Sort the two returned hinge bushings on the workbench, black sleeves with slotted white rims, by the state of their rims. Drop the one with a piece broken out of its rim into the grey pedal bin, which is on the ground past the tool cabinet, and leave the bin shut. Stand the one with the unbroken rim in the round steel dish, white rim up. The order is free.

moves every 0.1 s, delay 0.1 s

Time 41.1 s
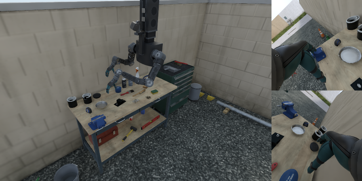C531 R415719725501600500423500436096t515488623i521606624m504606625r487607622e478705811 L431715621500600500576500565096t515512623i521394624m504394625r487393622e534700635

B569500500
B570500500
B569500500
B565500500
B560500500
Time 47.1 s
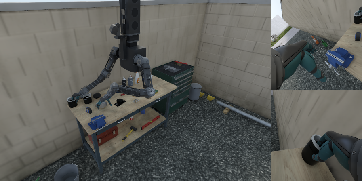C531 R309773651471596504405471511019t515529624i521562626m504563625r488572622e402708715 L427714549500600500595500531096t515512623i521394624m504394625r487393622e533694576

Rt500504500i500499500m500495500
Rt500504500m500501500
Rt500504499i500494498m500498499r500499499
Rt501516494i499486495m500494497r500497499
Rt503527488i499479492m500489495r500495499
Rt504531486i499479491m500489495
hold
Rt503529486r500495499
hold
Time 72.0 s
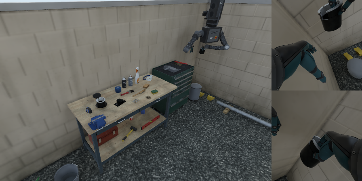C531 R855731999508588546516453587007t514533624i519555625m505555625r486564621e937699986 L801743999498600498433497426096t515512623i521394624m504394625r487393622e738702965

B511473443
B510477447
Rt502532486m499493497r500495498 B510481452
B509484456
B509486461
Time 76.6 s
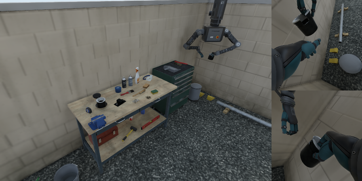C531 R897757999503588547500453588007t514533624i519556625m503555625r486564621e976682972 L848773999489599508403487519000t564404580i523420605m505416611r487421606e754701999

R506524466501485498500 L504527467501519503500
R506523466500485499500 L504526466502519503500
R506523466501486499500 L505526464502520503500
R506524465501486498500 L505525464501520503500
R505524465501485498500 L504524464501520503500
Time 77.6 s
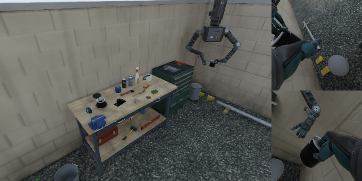C531 R903783985482589543453454575007t514533624i519556625m503555625r486564621e976684975 L853799999489597522440476577000t564404580i523420605m505416611r487421606e767708999

R506523465501485499500 L504522461501519503500
R506523466501486499500 L505522461501519502500
R506522468500486499500 L504521464501518502500
R504517474500489499500 L503517470501515502500
R504512480501492499500 L503512478501511502500
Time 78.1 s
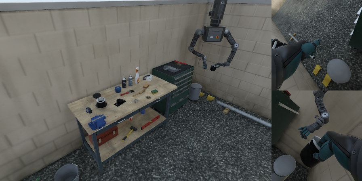C531 R905796967472589537435454561007t514533624i519556625m503555625r486564621e968691975 L855811996493596527471472592000t564404580i523420605m505416611r487421606e778712999

R502505490501495500500 L502506489500506501500
R501500497501498500500
L500500501500500500500
hold
R500498499501500501500
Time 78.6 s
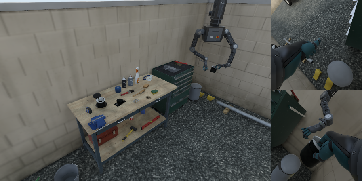C531 R906800962471589534430455555007t514533624i519556625m503555625r486564621e965693975 L856814991494596529481471594000t564404580i523420605m505416611r487421606e783713999

hold
hold
hold
R500499499 L500502500
R500502500502500501500e501504500 L500505500e500505500
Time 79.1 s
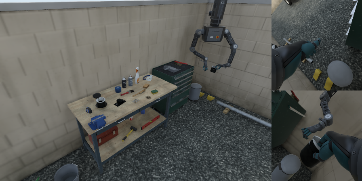C531 R906800962470589534430455555007t514533624i519555625m503555625r486564621e965694975 L855814991494596529481471594000t564404580i523420605m505416611r487421606e783713999

R500506500t502532485i501483492m501494497e502508500 L500508500e500509500
R501510500e502511500 L500511500e500513500
R501512499501500501500i499485494e501513500 L500514500e500514500
R501516499i497490496e501517500 L501518500e501518500
R500519500e501520500 L501521500e501521500
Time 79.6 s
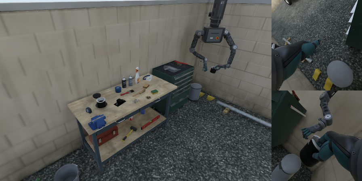C531 R906804962470589535430455555007t515532624i523555625m504555625r487564621e965698975 L855819991494596529481471594000t564404580i523420605m505416611r487421606e783718999

R500522500i499485494e500523500 L500524500e501523500
R500524499e498524500 L500527499e502523500
R500526499e496525500 L500528500e503523500
R500524499e497524500 L501526500e502523500
R500521500e501522500 L500523500e500523500
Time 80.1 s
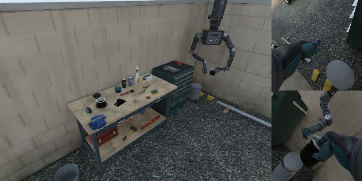C531 R906817962469589535430454555007t515533624i521556625m504555625r486564621e964711975 L856832990494596529481471594000t564404580i523420605m505416611r487421606e784730999

R501521500e502522500 L500523500e500523500
R501521499e502522500 L500523500e500523500
R500522499e500523500 L500524500e501523500
R500522499e500523500 L499524500e501523500
R501522500e500523500 L500524500e501523500
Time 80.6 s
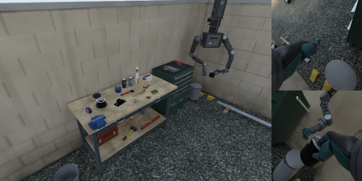C531 R906829962469589535430454555007t515533624i522556625m504555625r486564621e964723975 L856844991494596529481471594000t564404580i523420605m505416611r487421606e784742999

R501520500e502521500 L500522500e500523500
R500520500e502521500 L501522500e500522500
R500520499e502521500 L500522500e500522500
R500521499e500522500 L500523500e500523500
R501522499e500522500 L500524499e501523500
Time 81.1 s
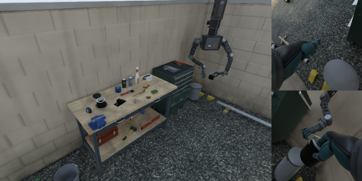C531 R906842962469589535430454555007t515533624i522556625m504555625r486564621e964735975 L856856991494596529481471594000t564404580i523420605m505416611r487421606e784754999

R501521500e501522500 L500523500e500523500
R500521500e501522500 L500523500e500523500
R500520500e502521500 L500522500e500523500
R500521499e501522500 L500523499e501523500
R501522499e500522500 L501524500e501523500
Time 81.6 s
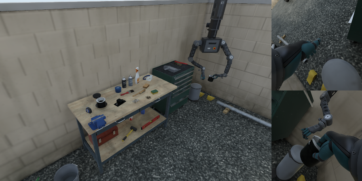C531 R906854962469589535430454555007t515533624i522556625m504555625r486564621e964747975 L855868991494596529481471594000t564404580i523420605m505416611r487421606e784766999

R501521499e501522500 L500523500e500523500
R500521500e501522500 L500522500e500523500
R500521499e501522500 L500523500e500523500
R500522499e501522500 L501524500e501523500
R501521500e502522500 L501523500e500523500
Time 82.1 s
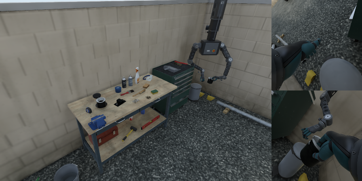C531 R906866962469589535430454555007t515533624i522556625m504555625r486564621e963759975 L855880991494596529481471594000t564404580i523420605m505416611r487421606e784778999

R501522500e501522500 L500524500e500523500
R501521500e501522500 L500523500e500523500
R500521499e501522500 L500523500e500523500
R500521499e501522500 L500523500e500523500
R500522499e500523500 L500524500e501523500
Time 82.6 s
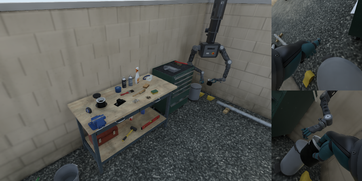C531 R906878962469589535430454555007t515533624i522556625m504555625r486564621e964771975 L856892991494596529481471594000t564404580i523420605m505416611r487421606e784791999

R500522500e500523500 L500524500e501523500
R500521500e501522500 L500523499e500523500
R501521500e501522500 L500523500e500523500
R501520499e502521500 L500523500e500523500
R501519499e504521500 L500521500e499523500
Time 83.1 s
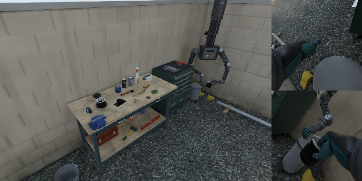C531 R906890962469589535430454555007t515533624i522556625m504555625r486564621e964784975 L855905991494596529481471594000t564404580i523420605m505416611r487421606e784803999

R500516499e507519501 L501517500e497523500
R500512499e506515501 L501514500e498518500
R500508500e501511500 L501511500e500512500
R501505500t502532485i499486494r501494498e499507500 L500507500e501506500
Re498504500 L500504500
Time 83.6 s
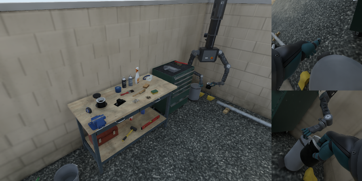C531 R906898962469589535430455555007t515533624i522556625m504555625r486564621e965793975 L855913991494596529481471594000t564404580i523420605m505416611r487421606e783813999

hold
hold
hold
R501498502501498501500 L498507495499505500500
R500498504501496501500 L496514492498509500500
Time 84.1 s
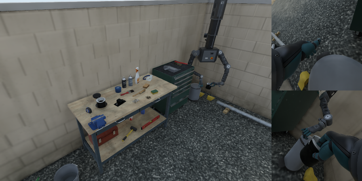C531 R906899962469589535430454555007t515533624i522555625m504555625r487564621e965794975 L855914991494596529481471594000t564404580i523420605m505416611r487421606e783813999

R501497506502495501500 L494519489497513500500
R500497507502494501500 L493521489497514500500
R500497509502492501500 L493527489497513500500
R500497511502491502500 L495532491498510500500
R500497511502491502500 L497531499499506500500
